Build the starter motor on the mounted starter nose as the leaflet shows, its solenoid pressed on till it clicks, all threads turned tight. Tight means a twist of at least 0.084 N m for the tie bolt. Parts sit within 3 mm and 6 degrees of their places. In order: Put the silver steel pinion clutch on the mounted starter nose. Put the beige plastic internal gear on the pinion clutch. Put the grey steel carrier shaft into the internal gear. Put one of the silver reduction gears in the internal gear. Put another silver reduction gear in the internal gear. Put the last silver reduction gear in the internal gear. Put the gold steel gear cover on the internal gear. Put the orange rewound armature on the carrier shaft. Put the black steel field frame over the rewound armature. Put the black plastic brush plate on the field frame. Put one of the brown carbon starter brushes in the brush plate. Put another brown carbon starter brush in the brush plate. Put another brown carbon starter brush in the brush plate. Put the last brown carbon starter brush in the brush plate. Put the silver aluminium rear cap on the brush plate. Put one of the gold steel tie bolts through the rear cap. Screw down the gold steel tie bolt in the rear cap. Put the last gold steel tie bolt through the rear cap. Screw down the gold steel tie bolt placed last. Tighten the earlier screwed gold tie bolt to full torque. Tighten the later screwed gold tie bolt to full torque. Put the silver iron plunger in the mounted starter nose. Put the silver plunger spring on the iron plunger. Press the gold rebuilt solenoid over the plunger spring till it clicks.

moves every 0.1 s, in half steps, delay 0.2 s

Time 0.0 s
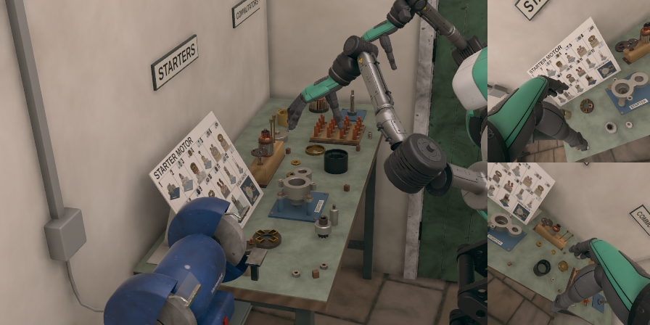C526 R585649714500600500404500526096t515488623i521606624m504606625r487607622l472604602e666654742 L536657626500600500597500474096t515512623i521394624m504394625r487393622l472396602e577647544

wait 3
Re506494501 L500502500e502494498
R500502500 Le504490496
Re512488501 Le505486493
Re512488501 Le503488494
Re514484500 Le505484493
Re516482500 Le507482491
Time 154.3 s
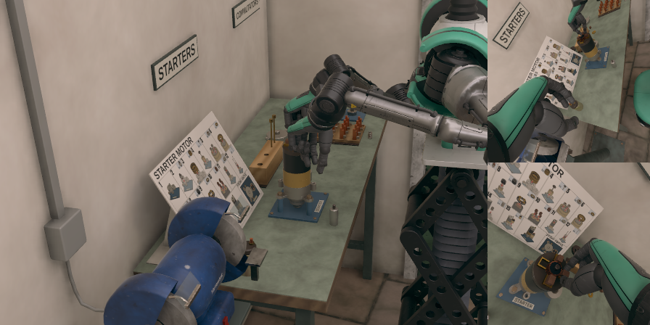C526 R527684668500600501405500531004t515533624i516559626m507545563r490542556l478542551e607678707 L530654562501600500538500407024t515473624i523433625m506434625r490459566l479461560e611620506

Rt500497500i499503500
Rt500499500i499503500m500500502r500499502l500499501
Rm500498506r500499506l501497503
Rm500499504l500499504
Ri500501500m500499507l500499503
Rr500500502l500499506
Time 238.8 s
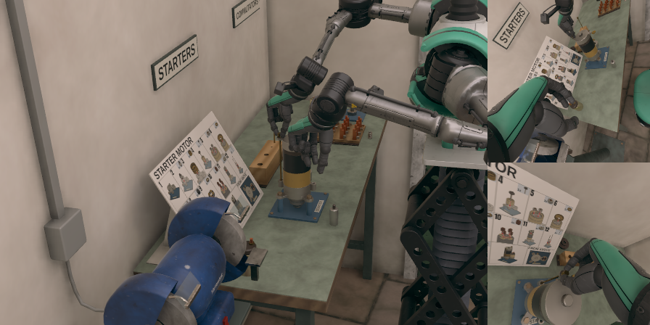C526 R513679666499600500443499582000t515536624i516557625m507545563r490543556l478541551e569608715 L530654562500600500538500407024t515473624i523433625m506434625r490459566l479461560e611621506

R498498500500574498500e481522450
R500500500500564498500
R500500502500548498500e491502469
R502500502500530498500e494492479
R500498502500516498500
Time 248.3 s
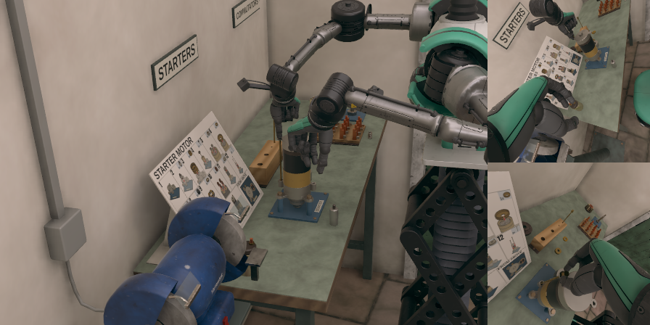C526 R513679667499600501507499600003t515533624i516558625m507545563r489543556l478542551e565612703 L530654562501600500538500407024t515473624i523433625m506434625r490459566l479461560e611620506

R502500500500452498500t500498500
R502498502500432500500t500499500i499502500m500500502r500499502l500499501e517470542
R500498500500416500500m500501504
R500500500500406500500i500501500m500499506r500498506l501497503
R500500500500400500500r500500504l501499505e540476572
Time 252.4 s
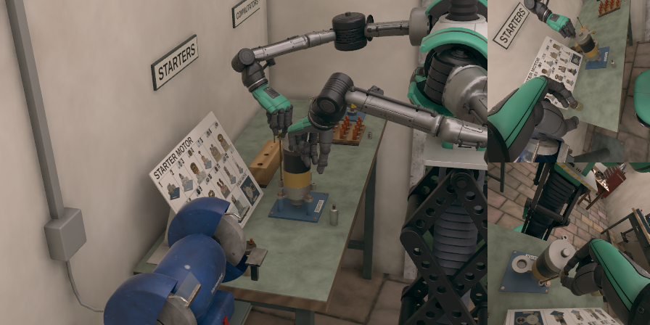C526 R514679666500600501573500432000t514536624i516556625m506544572r490540564l479539557e568622711 L530654562501600500538500407024t515473624i523433625m506434625r490459566l479461560e611620506

R500500502500580500500m500500497l501501498e540500574
R500500500500582502500t504514496m500500497r500500497l500500498
R500500500498582502500m500500497r500500497l500500498
R500500500498582500500e547484559
R500500500498582500500m500500497r500501497l500501498
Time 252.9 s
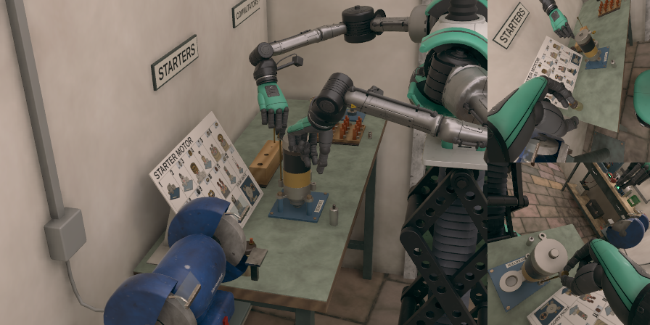C526 R514679666500600502511502401000t514536624i516556625m506544567r490540560l479540554e579621730 L530654562501600500538500407024t515473624i523433625m506434625r490459566l479461560e611620506

R500500500500582502500
R500500500500582502500m500500497
R500500500498580500500e524452522
R500500500498578500500r500501499l500501499
R500500500498576500500e506474503 Le502502500
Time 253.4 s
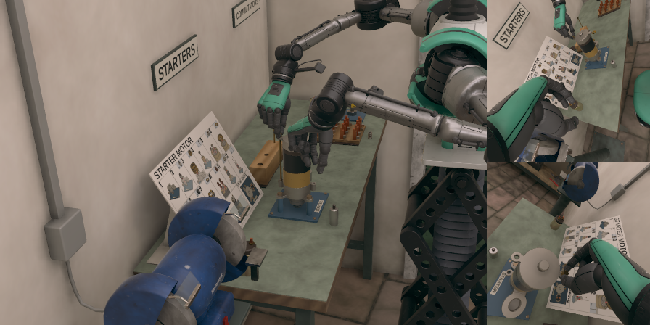C526 R514679666500600501441501419000t514536624i516557625m506545564r490541557l479541552e588612739 L530654562501600500538500407024t515473624i523433625m506434625r490459566l479461560e611620506

R500500500500576500500e500498500 Le502500500
R500500500500580500500r500502499
R500500498500582500500
R498500498500582500500
R498500500500582500500
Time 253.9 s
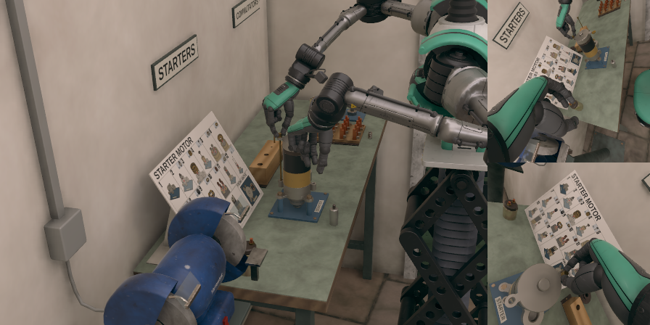C526 R513679666500600500403500477000t514536624i516557625m506545563r490543556l478542551e587610738 L530654563501600500538500407024t515473624i523433625m506434625r490459566l479461560e611621506

R498500500500582500500e457502454
R498500500502584500500 Le502496500
R498500500502584500500
R498500500502582500500e455512438
R498500500502582498500t505514495e457504432
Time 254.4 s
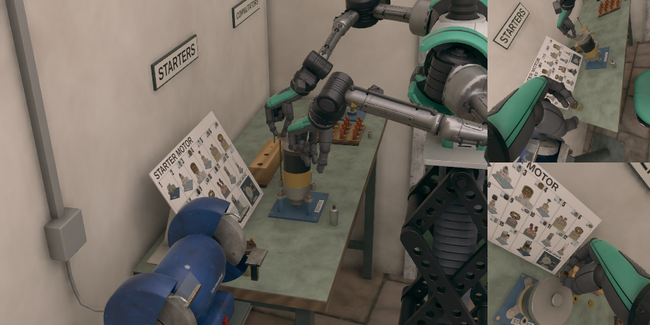C526 R513679667499600500413499549000t514536624i516556625m506545563r490543556l478542551e577612727 L530654563500600500538500407024t515473624i523433625m506434625r490459566l479461560e611620506

R498500500500574498500
R500500500500562498500
R500500500502544498500
R500500500502528498500
R500500500500516498500
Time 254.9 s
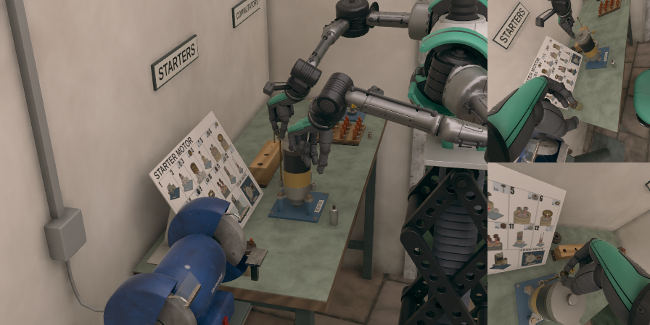C526 R513679667499600501455499589000t514536624i516556625m506545563r490543556l478542551e569614715 L530654562501600500538500407024t515473624i523433625m506434625r490459566l479461560e611620506

hold
hold
Rt505512496i502490496
Rt502505499i501496499
Rt500499500i500501500
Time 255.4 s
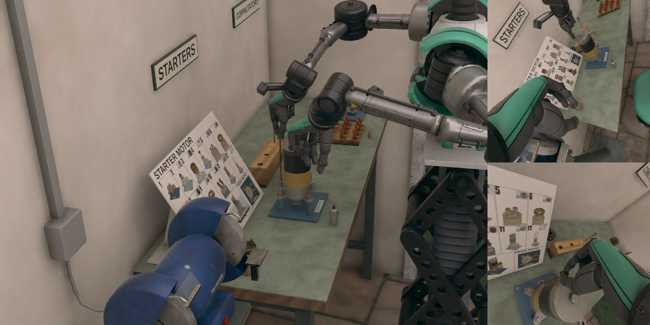C526 R514679667499600501461499592000t514536624i516556625m506545563r490543556l478542551e568615713 L530654563500600500538500407024t515473624i523433625m506434625r490459566l479461560e611620506

hold
Rt500498500i499502500
Rt500498500i499502500
R500500500500500500500t500496500i499505500m500500501
Rt501494500i500505500m500499505r500499502l500499501
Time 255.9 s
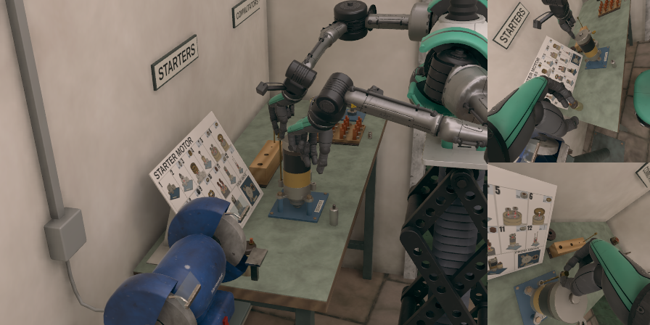C526 R513679667500600501461499592004t514533624i516559625m506545563r490543556l478542551e568615713 L530654562501600500538500407024t515473624i523433625m506434625r490459566l479461560e611620506

Rt501494500m500499504r500498506l501498505
Rt501495500m500499507r500498504l500498504
Ri499501500m500500505r500498507
Rt501498500m500500505l501499503
Rr500500504l501499503
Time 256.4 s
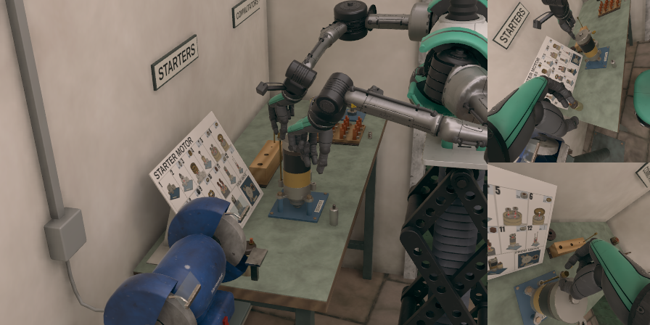C526 R513679667499600501461499592012t515527624i516564625m506543570r490541561l478539555e568615713 L530654562501600500538500407024t515473624i523433625m506434625r490459566l479461560e611620506

Rm500500502r500500502
Rt500500501m500500502l500500502
R500498502
R500482502t500501501
R500464502l500501501e502474504
R500460518500494500500t500502500e510454517
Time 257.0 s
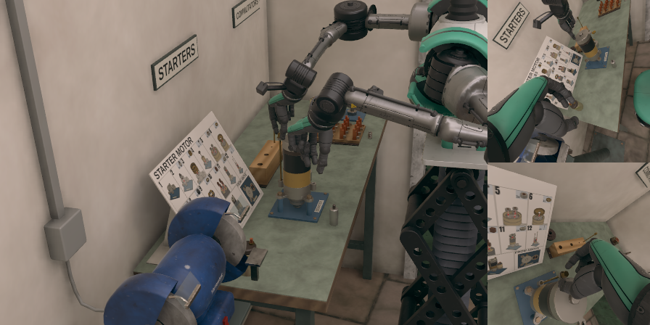C526 R513678667500600501461499592012t515526625i515564625m506543574r491540566l479539559e568615713 L530654562501600500538500407024t515473624i523433625m506434625r490459566l479461560e611620506

R501468542500486500500t500502499e520452538
R500480570500476500500e539466564 Le500506500
R498490595500470500500e555478583
R499502607500466498500e568498591
R500504609500466500500e576508588
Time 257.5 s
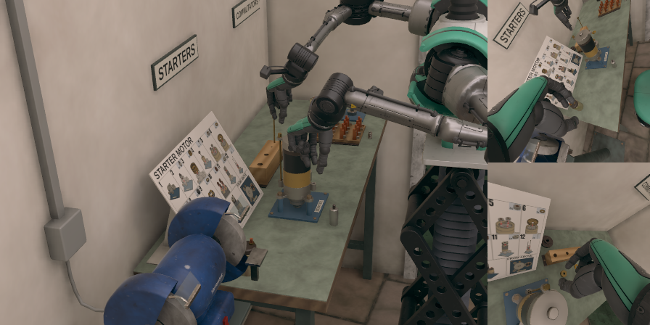C526 R513671680499600501447499585010t516529624i515564625m506543574r491540566l479539560e576605726 L530654562501600500538500407024t515473624i523433625m506434625r490459566l479461560e611620506

R500512609500466500500
R497512607500466500500
R499518605500464500500
R499520607500464500500e580510548
R497522607500466502500e575510540
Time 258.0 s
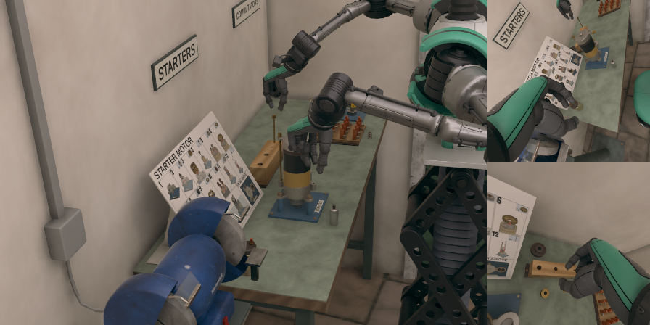C526 R513674709500600500423500564010t516529624i515564625m506543574r491540566l479539560e597608746 L530654562501600500538500407024t515473624i523433625m506434625r490459566l479461560e611620506

R497522605500468502500e566512531
R499528605500466500500e559516524
R499532603502466500500e546512517
R498538595500470502500
R497542585500472502500
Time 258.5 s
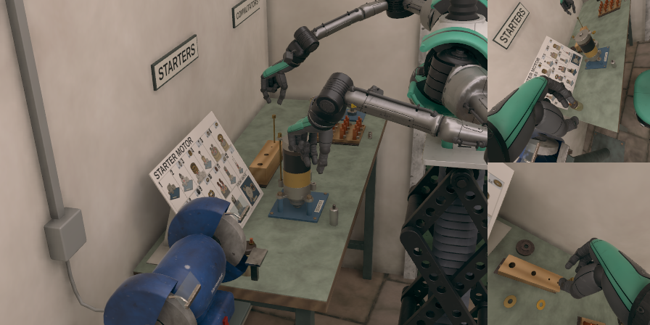C526 R513681737501600500407501537010t516529624i515564625m506543574r491540566l479539560e614611754 L530654563501600500538500407024t515473624i523433625m506434625r490459566l479461560e611620506

R500546558500480500500
R501540528
R499526508
R500510500502498502500
hold
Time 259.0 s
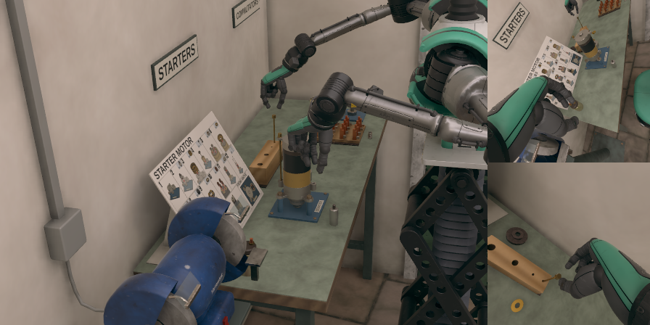C526 R512692750501600500403501523010t516529624i515564625m506543574r491540566l479539560e615615754 L530654563501600500538500407024t515473624i523433625m506434625r490459566l479461560e611620506

R500498500500500500500
hold
hold
R500516500500510500500
R502532500500516500500
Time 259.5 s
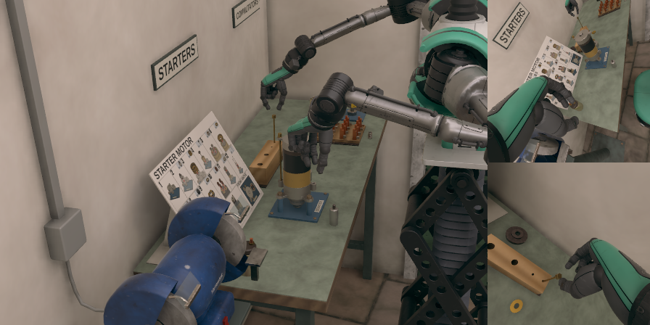C526 R512692750500600500403500523010t516529624i515564625m506543574r491540566l479539560e615615754 L530654563501600500538500407024t515473624i523433625m506434625r490459566l479461560e611620506

R502538500500512500500
R500530500
R500518500
hold
hold
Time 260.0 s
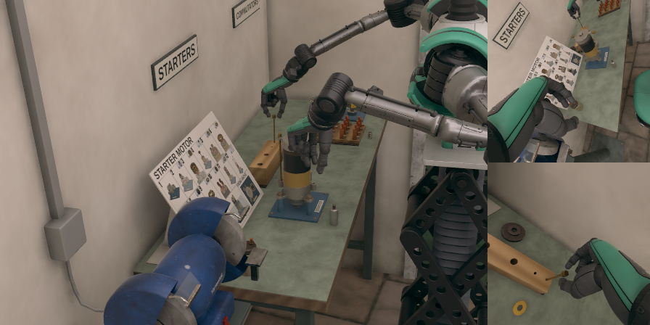C526 R512699750500600500405500530010t516529624i515564625m506543574r491540566l479539560e613618754 L530654563501600500538500407024t515473624i523433625m506434625r490459566l479461560e611620506

hold
R500498500500502500500t500504500i501495500
R500500502500504500500
Ri501495500
R500500500t499503500i500495500
Rt499503500i500495500
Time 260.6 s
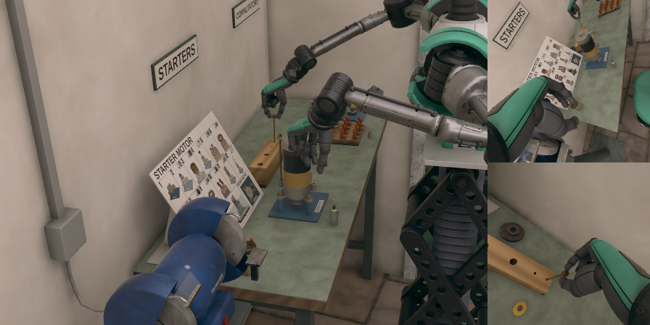C526 R512699750500600500405500532004t516532624i516560626m506543574r491540566l479539560e613618754 L530654562501600500538500407024t515473624i523433625m506434625r490459566l479461560e611620506

Rt499503500i500495500
Rt500502500i500497499
Rt501507498i501492497m500500498r499500499l500500499
Rt502513496i502488495m500500497r500500497l500500497
Rt502514495i502487495m500500497l501500497
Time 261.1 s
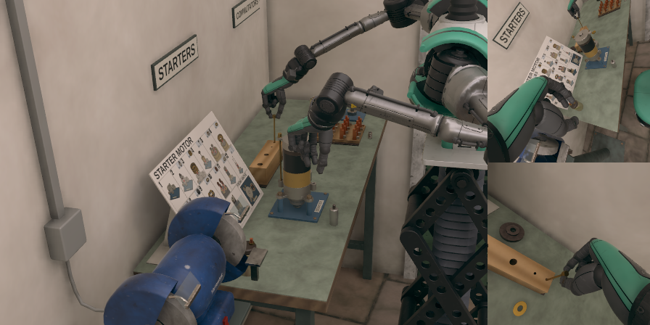C526 R512699750500600500405500532001t515533625i516556626m506543574r490540565l479539559e613618754 L530654562501600500538500407024t515473624i523433625m506434625r490459566l479461560e611620506

Rt502515495i503486495m500500497r500500497
Rm500500497r500500497l501501498
Ri502486495m500500497l500500498
R502494500m500500497r500500497l500500498
R502474500m500500497r500500497l500500498
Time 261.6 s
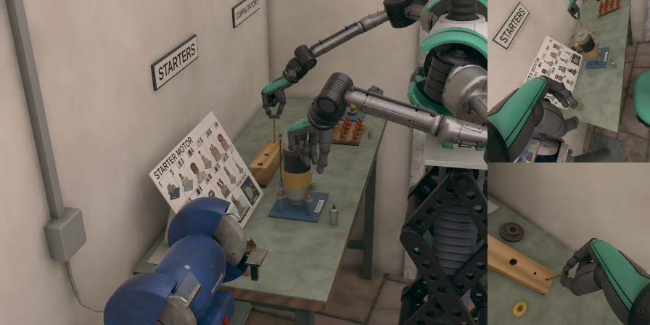C526 R512699750500600500405500532000t515535624i517555626m506543569r490540561l479540555e613618754 L530654562501600500538500407024t515473624i523433625m506434625r490459566l479461560e611620506

R500448500e508476503
R500420500m500500497r500501498l500501498
R502398498
R507394489500490498500
R512396479500480498500m500501498r499501499l500501498
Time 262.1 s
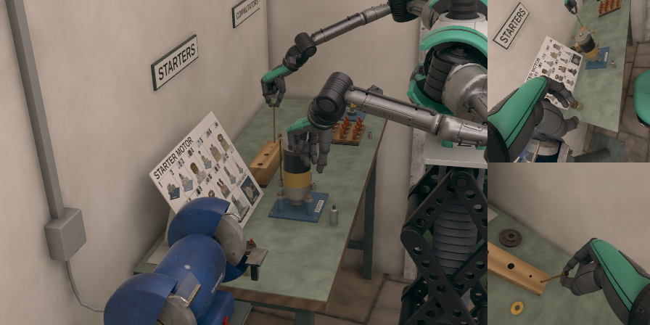C526 R513684750500600500405500532000t515535624i516555626m507544565r491541558l479541553e617612755 L530654563501600500538500407024t515473624i523433625m506434625r490459566l479461560e611620506

R517412470500470500500
R520430464500464500500
R522444461500462500500m500501499r500502499
R522448461500462500500
R524454461500462498500
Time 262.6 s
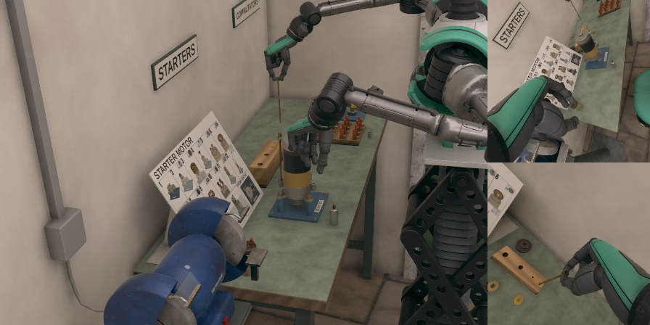C526 R517662742500600501400500506000t515535624i516555626m507545563r490542556l478542551e624609756 L530654562501600500538500407024t515473624i523433625m506434625r490459566l479461560e611620506

R522458461500462498500
R522462461500462500500
R522464461500462500500
R522464461498462500500e502488498
R522466461498462498500
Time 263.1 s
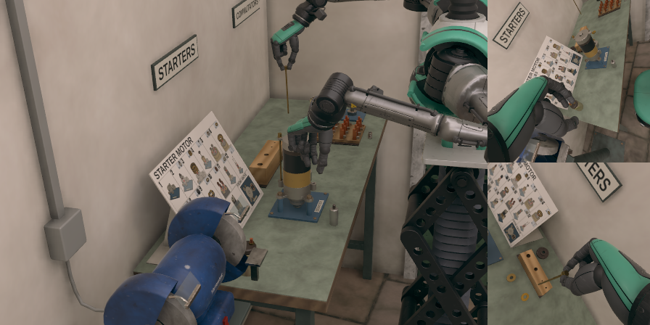C526 R523651732500600501404500471001t515535624i516555626m507545563r490543556l478542551e628608756 L530654562501600500538500407024t515473624i523433625m506434625r490459566l479461560e611620506

R524468461500462498500
R522468461500462500500
R522472461500462500500
R522472463500462500500
R524474461500462500500
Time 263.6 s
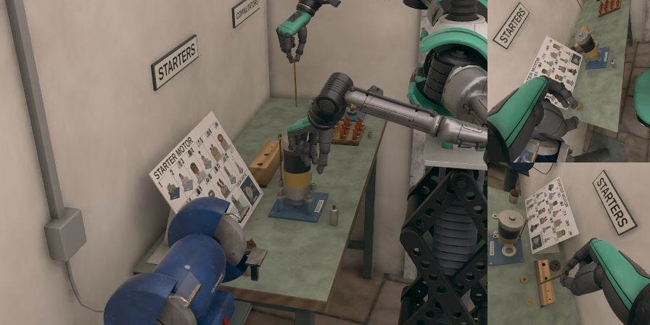C526 R529643721500600501420500440001t515535624i516555626m507545563r490543556l478542551e627606756 L530654562501600500538500407024t515473624i523433625m506434625r490459566l479461560e611621506

R522476461500462498500
R522478463500462498500
R520482466498466500500
R515488472498472500500
R510496481500480500500
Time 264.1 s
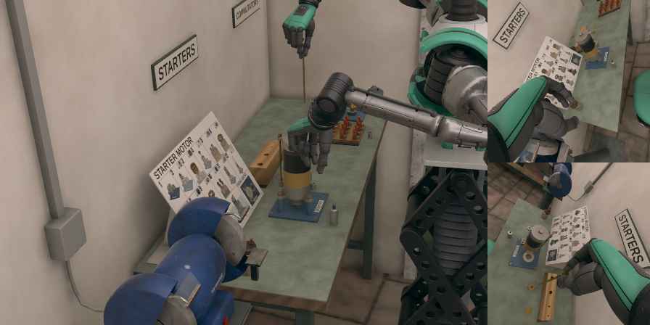C526 R535637711499600501445500416001t515535624i516555626m507545563r490543556l478542551e624605755 L530654562501600500538500407024t515473624i523433625m506434625r490459566l479461560e611621506

R505498491
R504500496500498498500
hold
R500500500
hold
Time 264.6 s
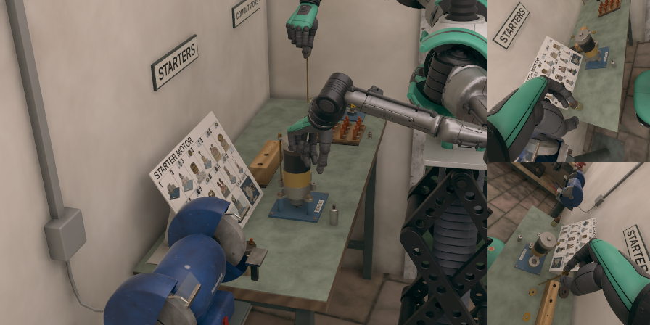C526 R536636708500600501453500412001t515535624i516555626m507545563r490543556l478542551e623604755 L530654563501600500538500407024t515473624i523433625m506434625r490459566l479461560e611621506

B499504500
B496511500
B494520500
B491527501
B489533501
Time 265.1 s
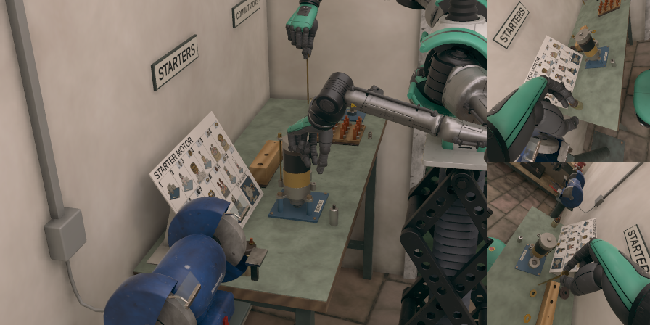C526 R536637706500600500453500412001t515535624i516555626m507545563r490543556l478542551e623604751 L530653560501600500538499407024t515473624i523433625m506434625r490459566l479461560e611621501

B488538501
B487542500
Rt503515495i502487495 B486543500
B486543501
B487542501
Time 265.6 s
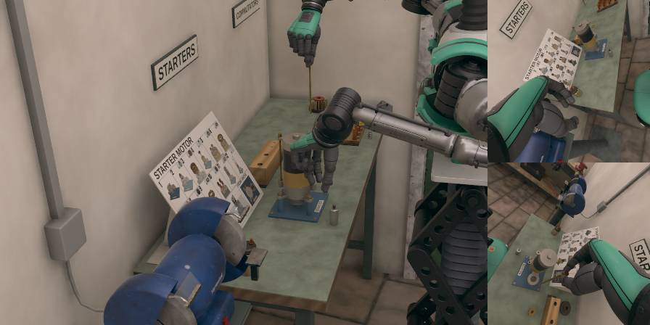C526 R536636683500600500453500412001t515535624i516555626m507545563r490543556l478542551e622604729 L530654537501600500538500408024t515473624i523433625m506434625r490459566l479461560e611621480

B488539501
B489534500
B491528500
B494520500
B496512501
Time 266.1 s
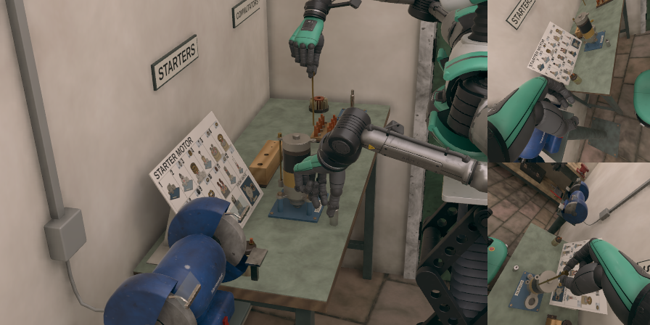C526 R536636661500600501453501412001t516535624i516556626m507545563r490543556l478542551e622604709 L530654515501600501538500408024t515473624i523433625m506434625r490459566l479461560e612621459

hold
hold
hold
hold
hold
